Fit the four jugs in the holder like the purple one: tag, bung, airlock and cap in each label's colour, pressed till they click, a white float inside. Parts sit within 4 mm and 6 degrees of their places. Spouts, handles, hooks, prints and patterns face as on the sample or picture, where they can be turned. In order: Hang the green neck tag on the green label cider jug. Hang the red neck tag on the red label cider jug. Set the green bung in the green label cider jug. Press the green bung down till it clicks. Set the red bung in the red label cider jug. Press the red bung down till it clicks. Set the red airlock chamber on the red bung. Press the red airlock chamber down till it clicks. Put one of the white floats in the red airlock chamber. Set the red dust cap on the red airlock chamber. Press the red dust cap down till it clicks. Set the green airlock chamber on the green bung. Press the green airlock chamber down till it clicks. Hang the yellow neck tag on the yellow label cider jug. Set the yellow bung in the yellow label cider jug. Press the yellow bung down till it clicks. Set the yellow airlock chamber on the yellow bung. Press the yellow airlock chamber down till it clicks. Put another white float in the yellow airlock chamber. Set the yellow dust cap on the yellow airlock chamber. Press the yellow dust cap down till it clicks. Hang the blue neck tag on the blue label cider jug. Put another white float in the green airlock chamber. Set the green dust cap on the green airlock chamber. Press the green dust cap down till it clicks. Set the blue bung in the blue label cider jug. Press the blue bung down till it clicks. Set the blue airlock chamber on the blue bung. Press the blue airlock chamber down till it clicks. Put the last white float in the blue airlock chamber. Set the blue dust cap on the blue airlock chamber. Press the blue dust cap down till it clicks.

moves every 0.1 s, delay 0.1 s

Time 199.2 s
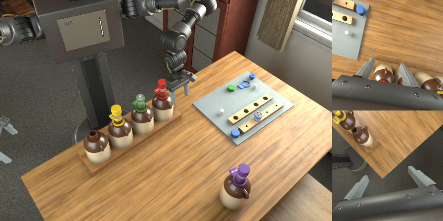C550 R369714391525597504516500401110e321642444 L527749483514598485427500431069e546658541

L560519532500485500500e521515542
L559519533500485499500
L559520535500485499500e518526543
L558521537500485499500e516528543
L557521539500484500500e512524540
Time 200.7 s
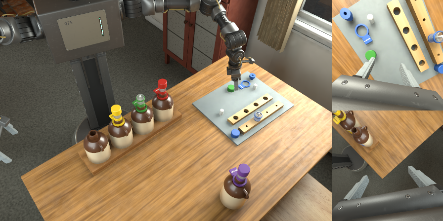C550 R369714391525597504516500401110e321642444 L605781541520598499495500400069e558685585

L543526548500485500500
L540527547500486499500
L534525540500488499500
L526523533500491499500
L517519520500494500500
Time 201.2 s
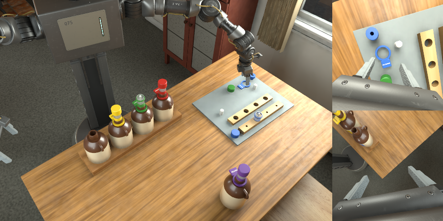C550 R369714391525597504516500401110e321642444 L623793562520598503516500401069e558695580

L509514512
L504508504
L501503502500499499500
hold
hold
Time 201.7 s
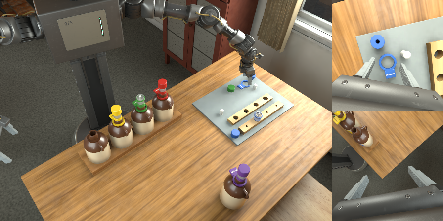C550 R369714391525597504516500401110e321642444 L626797566521598504519500402069e557699577

hold
hold
L499507498
L498514498500500501500
L497518498
L499515499
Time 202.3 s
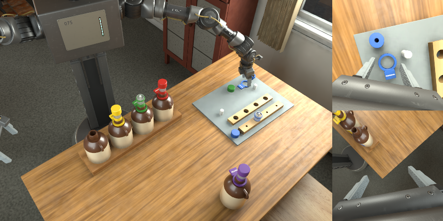C550 R369714391525597504516500401110e321642444 L625802565520598504520500402069e556703575

L500511499
L500507500
hold
hold
hold
L500500500500500500481
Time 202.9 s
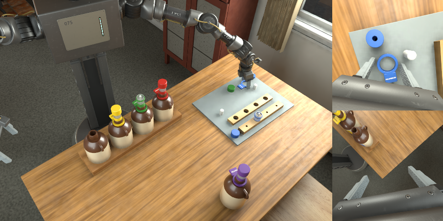C550 R369714391525597504516500401110e321642444 L625805565520598504519500402069e556706573

hold
hold
hold
L499495500
L499487499500500500493
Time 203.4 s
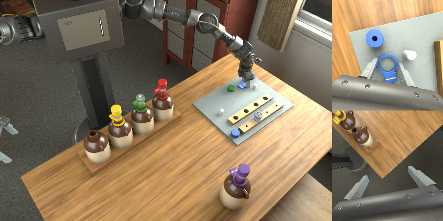C550 R369714391525597504516500401110e321642444 L625805565520598504519500402055e556706573

L496474495500501500500
L490459488500503500504
L482450477500505500500
L474447467500507500500
L468451460500509500500
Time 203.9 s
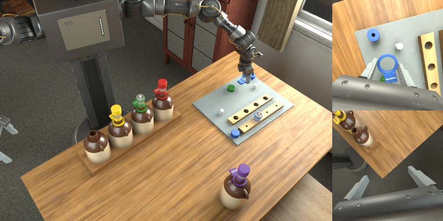C550 R369714391525597504516500401110e321642444 L619786557521598503514500401055e558690584

L464455456500511501500
L461459454500511501500
L459463453500511501500
L456465452500511500500
L455467452500512501500
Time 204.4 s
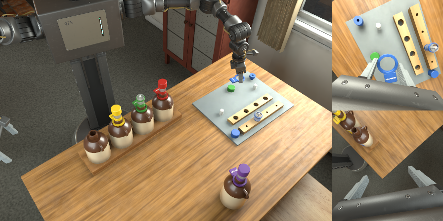C550 R369714391525597504516500401110e321642444 L601767535521598499496500400055e558681586

L453469451500512501500
L452472452500512501500e499480472
L449473452500512500500e497472467
L449474454501513500500e495470465
L447475455500513501500e493471463
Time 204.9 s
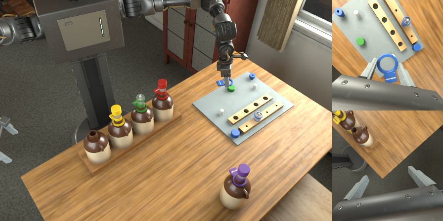C550 R369714391525597504516500401110e321642444 L578753513521598495476500403055e557671574

L446477456500513501500e491472463
L445478457500512501500e488472460
L444479458500513501500e484470457
L443481459500513501500e481471457
L442482460500513500500e480477457
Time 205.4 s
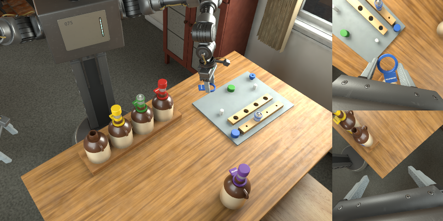C550 R369714391525597504516500401110e321642444 L552742492518598491456500410055e551657555

L441483461500513500500e478482457
L440484462500513500500e472476456
L439485464500513501500e468474457
L438485465500513501500e466478458
L437487466500513501500e466486459
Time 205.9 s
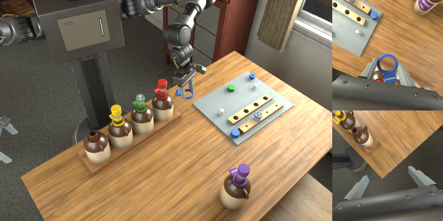C550 R369714391525597504516500401110e321642444 L523735474516598487438500422055e538646534

L436489467500513500500e464490459
L436491469500513500500e461490461
L435492470500513500500e459491463
L434493471500513501500e456493464
L432495472499513501500
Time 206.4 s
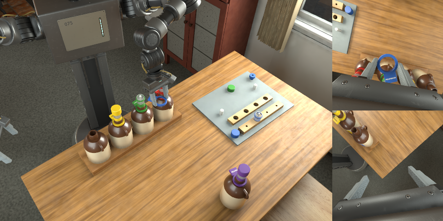C550 R369714391525597504516500401110e321642444 L492730459513598485422501437055e518642514

L432497474499512500500
L431500475500512500500
L431502477500513500500
L431506478500513500500e446505474
L431510479499513500500e445507477
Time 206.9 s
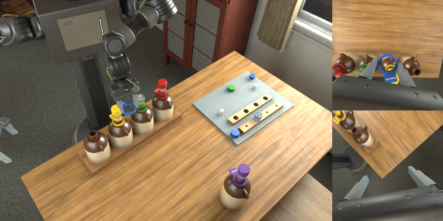C550 R369714391525597504516500401110e321642444 L459731447510598482411501455055e494643499

L432515481499512501500e444511479
L435522483499511501500e448522479
L439530485500510500500e450530480
L451536488500509500500e458533483
L465540492499507500500
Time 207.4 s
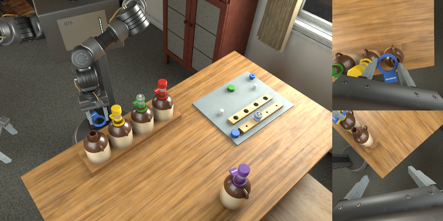C550 R369714391525597504516500401110e321642444 L429742439506598481404501472055e469653490

L481535495
L492526498
L498515500500500501500
hold
hold
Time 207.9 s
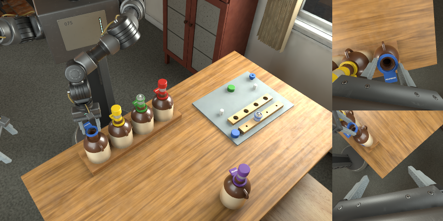C550 R369714391525597504516500401110e321642444 L424754437505598480403500474055e464662487

hold
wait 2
L501501500
L501503500
L500505501
L500506501
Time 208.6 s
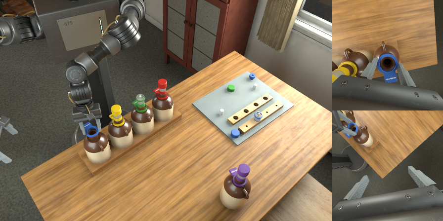C550 R369714391525597504516500401110e321642444 L424755437505598480403500474055e464662487

L500506501
L500506500
L500506500
L500506500
L500506500
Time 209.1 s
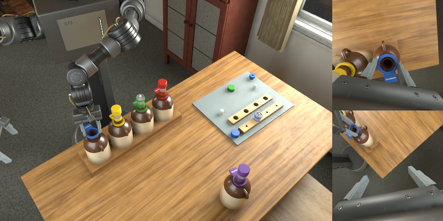C550 R369714391525597504516500401110e321642444 L424758437505598480403500474055e464664486

L500506500
L500507501
L500507501
L500507501
L500506500
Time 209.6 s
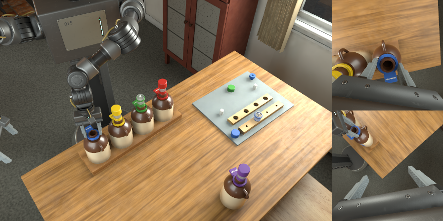C550 R369714391525597504516500401110e321642444 L424761437505598480403500474055e464667486

L500505500
L500503500
L501502500
hold
hold
